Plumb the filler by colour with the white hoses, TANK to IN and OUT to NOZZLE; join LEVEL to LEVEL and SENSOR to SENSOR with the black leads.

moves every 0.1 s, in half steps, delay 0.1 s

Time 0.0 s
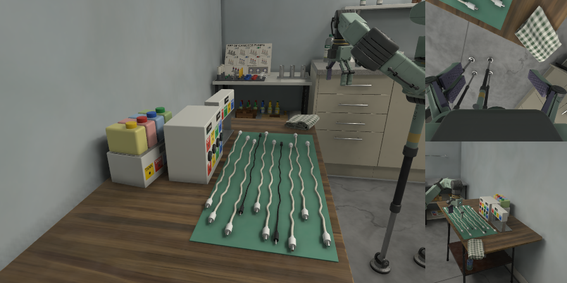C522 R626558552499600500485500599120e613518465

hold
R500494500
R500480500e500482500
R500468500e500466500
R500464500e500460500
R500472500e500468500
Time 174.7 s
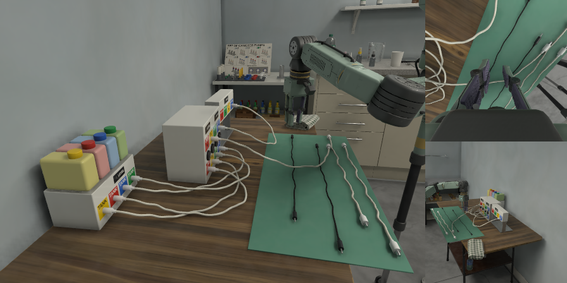C522 R573578498498599510599500517027e598541409

R588506549500538498500
R590508549502538498500
R592518549502538498500
R586532547500532500500e471508541
R577554543500526500500e473516541
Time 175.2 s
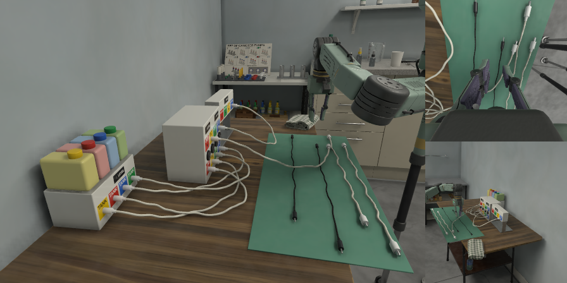C522 R595580510501599510599500485027e593543416

R565568534500520498500e477530537
R547562526502512498500
R531544517502508500500
R516522509
R504506502
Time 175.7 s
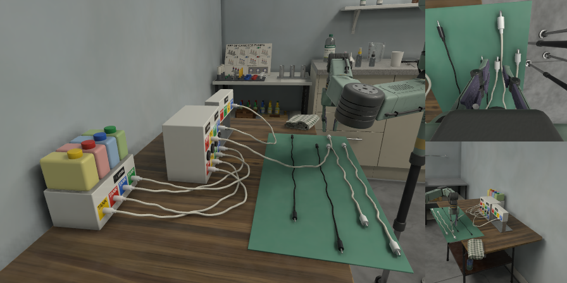C522 R610595518503599510595500469027e587548425

hold
hold
R491514484
R481528465
R472540449e540524433
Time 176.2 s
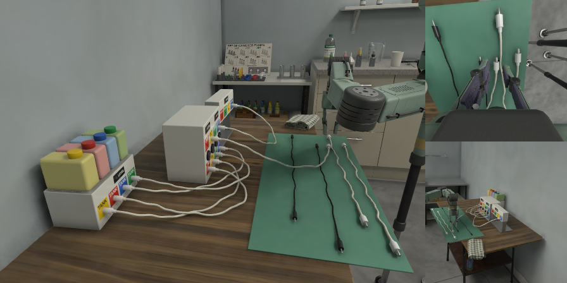C522 R609599515503599510595500468027e589551420

R470546443
R476544451
R483538467
R491534482
R498528494
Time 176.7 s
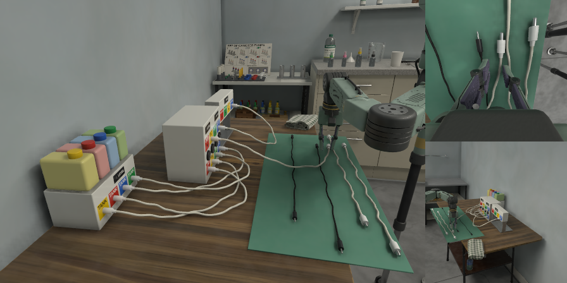C522 R603610504503599510595500468027e599558407

R506516498
R510504496
R508500496
R504500500
R506500514
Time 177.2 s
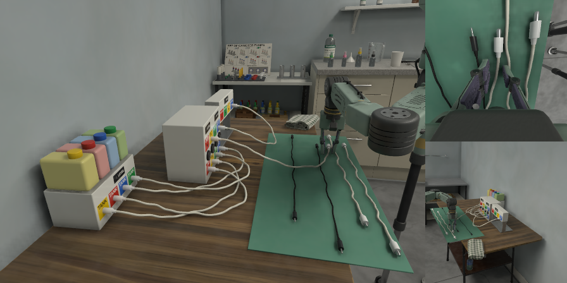C522 R605612503503599510595500468026e600559407

R511500528
R513500536
R511500534
R505502520
hold
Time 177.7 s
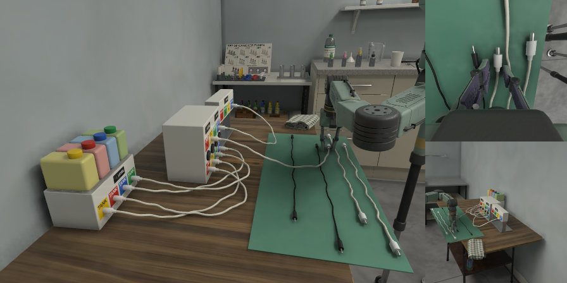C522 R607612510503599510595500468027e594559414

R500500502
R500500502500500500474
hold
hold
hold
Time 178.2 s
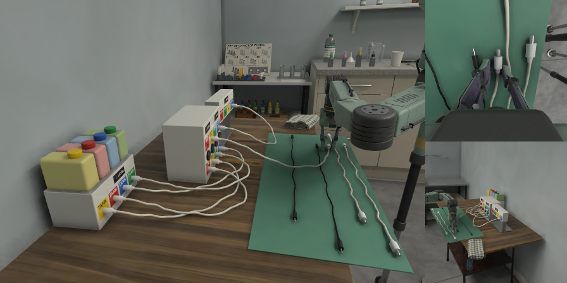C522 R607612511503599510595500468020e593559416

hold
hold
hold
hold
hold
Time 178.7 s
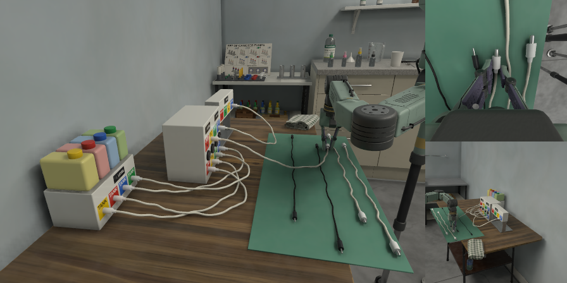C522 R607612511503599510595500468015e593559416

hold
R500472500
R498440500
R492418504500496498500e490454508
R480410509500492498500e487446516
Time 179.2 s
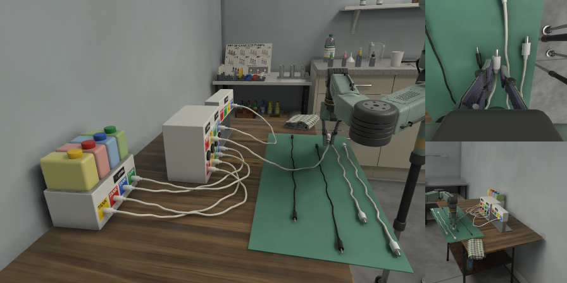C522 R607603511503599510595500469015e593557416

R459428523500480500500e483454523
R437448532500470500500
R429470538500466500500
R425480537500464500500
R425482537500464500500e483478537
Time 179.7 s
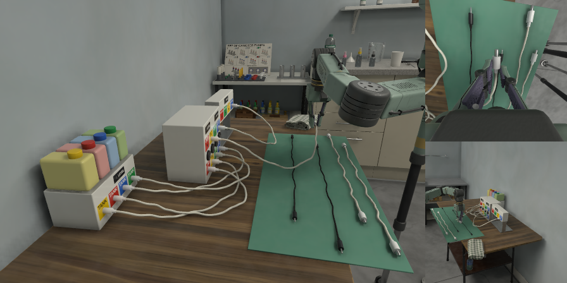C522 R593588518501599510600500491015e589546422

R427484537500464502500e485474535
R427484537500464502500e485476539
R425484537500464502500e485480541
R425482537500464502500e484482543
R427484537500464502500e486482544
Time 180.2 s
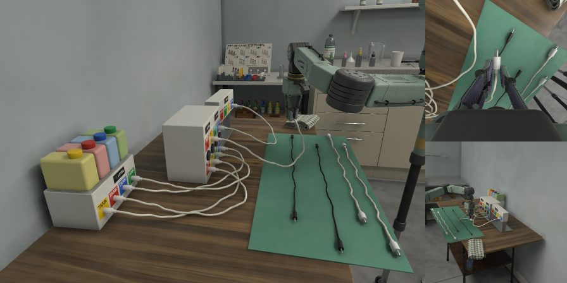C522 R573584528498600510597499525015e584540433

R425484537502464502500e488480544
R427484537502464502500
R427484537500464502500
R427484537500464502500
R429484538500464502500
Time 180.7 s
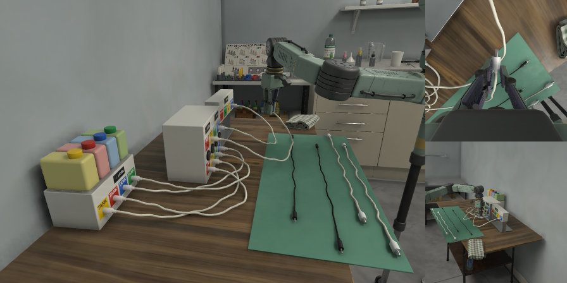C522 R550579539494599508581500558015e580535449

R431486536500464500500e494482560
R439490530500464500500
R451494522500466502500
R465500517500464502500
R474504511500464502500
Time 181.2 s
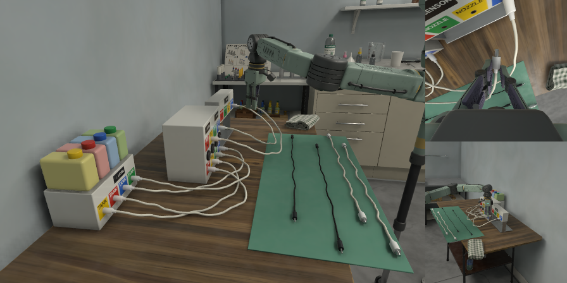C522 R536576546492600506560500580015e579532461

R484508505500464502500
R486510504500466500500
R480512507500470500500e501498518
R470512509500476500500
R464510511500486502500
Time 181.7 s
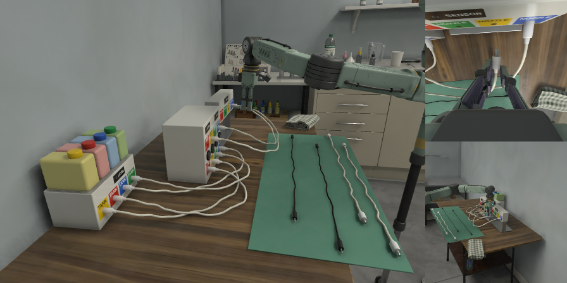C522 R531579548491599503533500595015e579532467

R464508511
R476504507
hold
R500500500500500500500
hold
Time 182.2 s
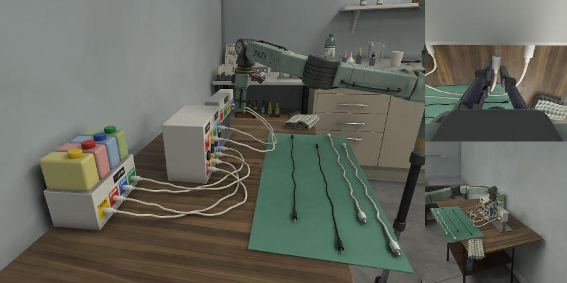C522 R525580550490599503529500596015e579533473

hold
hold
R494498504500498500500
R488496508500494498500
R486498508
R484500505
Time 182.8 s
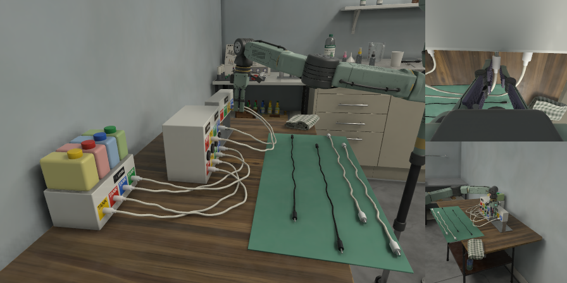C522 R523580551491600503526499596015e579533475

R468500511500500502500
R451502516
R470502511
R490504504502500506500
R496506502
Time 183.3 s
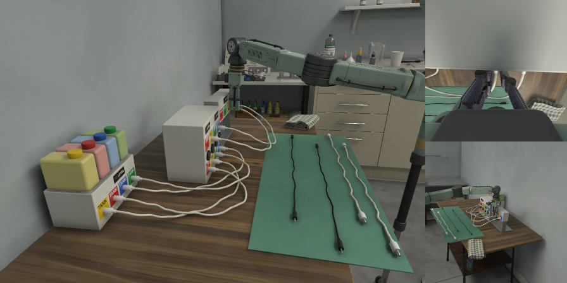C522 R519579552493600502526500597015e581534484

R494502502
hold
hold
R500502500500500500500
hold
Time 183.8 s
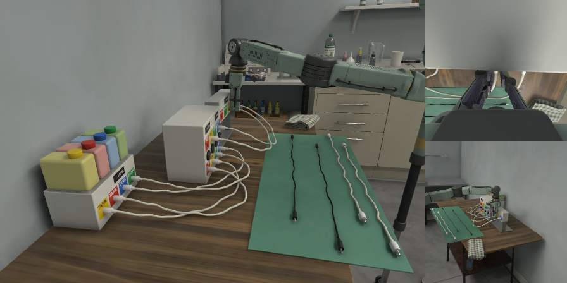C522 R519579552492600502526501597015e580534482

hold
hold
R498502500500500500511
hold
hold
hold
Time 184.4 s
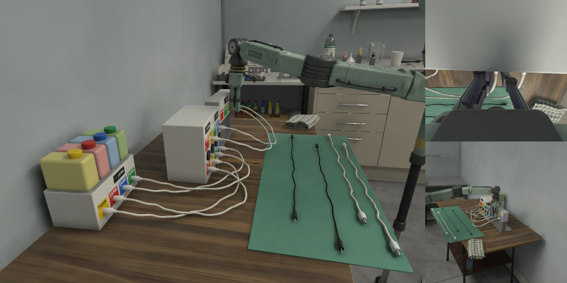C522 R519580552492600502526501597021e580534482

R502496500
R510478498502502502500
R522454495502506504500
R540454487502516502500
R555472482500530500500
